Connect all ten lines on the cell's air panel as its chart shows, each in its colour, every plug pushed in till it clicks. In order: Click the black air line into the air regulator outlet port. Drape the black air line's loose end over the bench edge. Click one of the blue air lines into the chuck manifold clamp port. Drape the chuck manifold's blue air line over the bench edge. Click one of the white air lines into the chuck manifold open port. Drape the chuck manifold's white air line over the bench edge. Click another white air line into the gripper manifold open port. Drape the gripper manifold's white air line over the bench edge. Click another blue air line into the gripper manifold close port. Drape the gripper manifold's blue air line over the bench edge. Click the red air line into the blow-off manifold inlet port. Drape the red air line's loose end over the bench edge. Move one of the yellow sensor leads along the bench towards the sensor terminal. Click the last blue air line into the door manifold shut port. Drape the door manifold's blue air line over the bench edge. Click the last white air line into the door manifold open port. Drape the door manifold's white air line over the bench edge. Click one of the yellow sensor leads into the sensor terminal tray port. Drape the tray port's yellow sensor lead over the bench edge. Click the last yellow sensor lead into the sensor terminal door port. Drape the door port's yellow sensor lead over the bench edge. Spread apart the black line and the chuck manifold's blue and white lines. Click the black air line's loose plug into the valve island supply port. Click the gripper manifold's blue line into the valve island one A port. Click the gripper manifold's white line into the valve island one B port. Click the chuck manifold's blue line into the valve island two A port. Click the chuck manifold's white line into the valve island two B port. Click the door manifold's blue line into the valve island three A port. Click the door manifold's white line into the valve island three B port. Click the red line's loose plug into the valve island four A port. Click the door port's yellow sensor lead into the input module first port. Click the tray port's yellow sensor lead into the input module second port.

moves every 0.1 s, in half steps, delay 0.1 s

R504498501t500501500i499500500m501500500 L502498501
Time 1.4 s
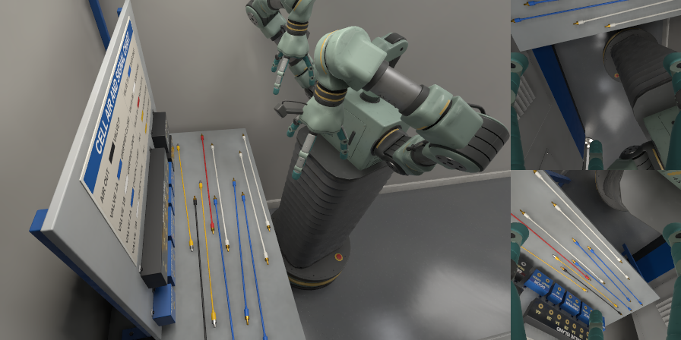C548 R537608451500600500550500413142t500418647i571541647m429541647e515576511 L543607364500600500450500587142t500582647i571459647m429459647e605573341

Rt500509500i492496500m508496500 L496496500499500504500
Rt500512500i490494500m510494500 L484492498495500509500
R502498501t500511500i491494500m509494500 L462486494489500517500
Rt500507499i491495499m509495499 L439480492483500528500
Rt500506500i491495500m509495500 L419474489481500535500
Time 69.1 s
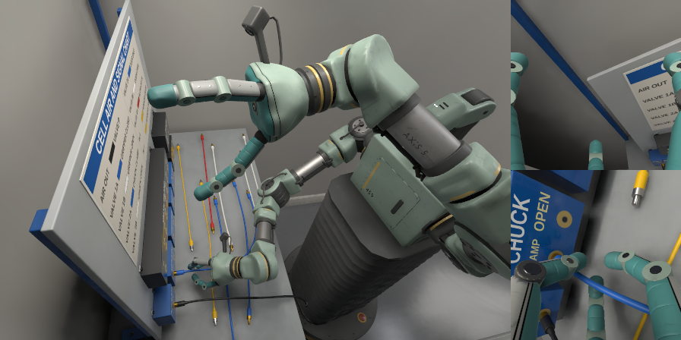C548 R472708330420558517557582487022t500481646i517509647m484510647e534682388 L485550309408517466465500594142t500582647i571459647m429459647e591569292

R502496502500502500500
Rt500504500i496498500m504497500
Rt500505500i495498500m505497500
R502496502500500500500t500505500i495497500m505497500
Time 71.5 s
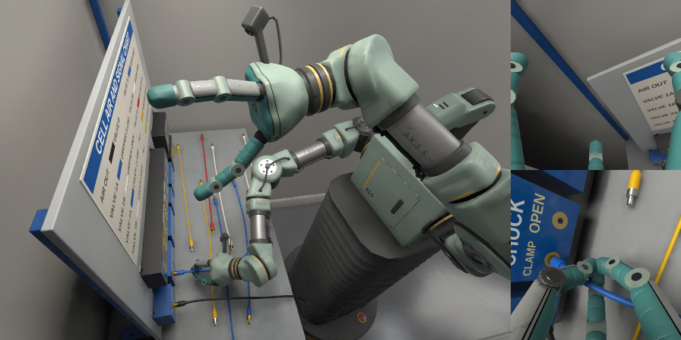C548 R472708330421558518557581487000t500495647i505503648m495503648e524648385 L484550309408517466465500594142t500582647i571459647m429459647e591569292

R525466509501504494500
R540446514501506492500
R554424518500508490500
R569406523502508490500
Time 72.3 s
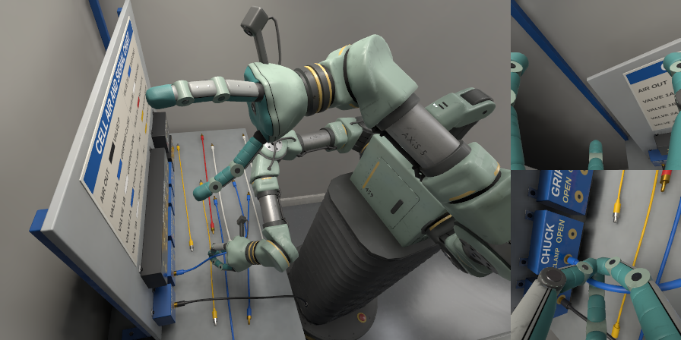C548 R489685336429566525563575483000t500496647i505504648m495504648e524621388 L484550309408517466465500594142t500582647i571459647m429459647e591569292

R585392526503510486500
R588402529500510488500
R592426530498508487500
R600452531496504489500
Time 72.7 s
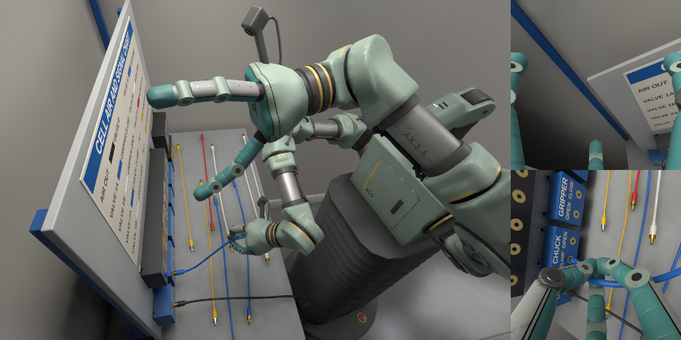C548 R503668341435570529568571480000t500496647i505504648m495504648e530601389 L484550309408518466465500594142t500582647i571459647m429459647e591569292

R610486531494500491500
R618514532491496492500e514472501
R620538531490494490500e505494495
R616552530488492488500e498512489
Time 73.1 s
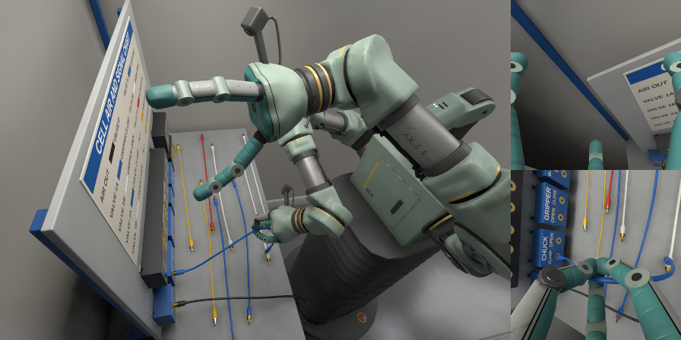C548 R522667346439575526571566477000t500496647i505504648m495504648e534593389 L484550309408517466465500594142t500582647i571459647m429459647e591569292

R605566524489492484500e491530484
R592576519490490480500e481550484
R575588512492488476500e468576488
R562600508493488470500e456600498
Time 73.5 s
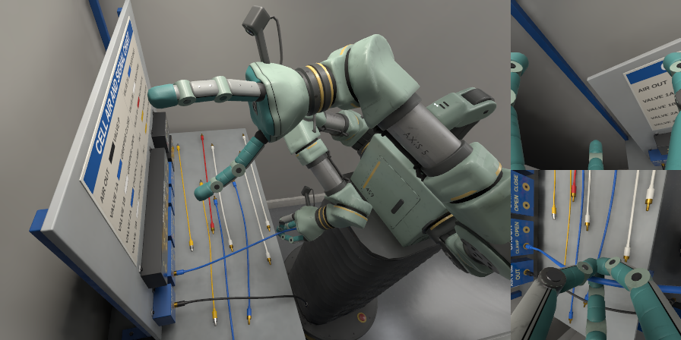C548 R539679349445582518579558478000t500496647i505504648m495504648e532600386 L485550309408517466465500594142t500582647i571459647m429459647e591569292

R552606504494486466500e449620509
R550608503494486466500e453632513
R548604503494486468500
R546594503495488471500
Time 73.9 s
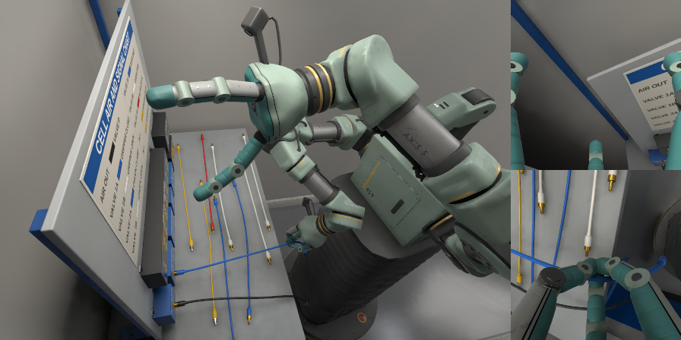C548 R548698350460591511590541483000t500495647i505503648m495503648e524620387 L484551309408518466465500594142t500582647i571459647m429459647e591569292

R536574501496490477500
R526552501497492483500
R514530501
R508514501499498496500
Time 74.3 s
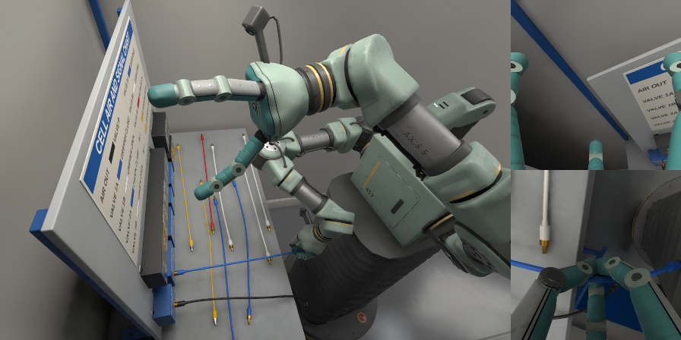C548 R554711349472596507595528487000t500495647i505503648m495503648e521634390 L485550309408517466465500594142t500582647i571459647m429459647e591569292

R506502501500498498500
R504498503
hold
hold
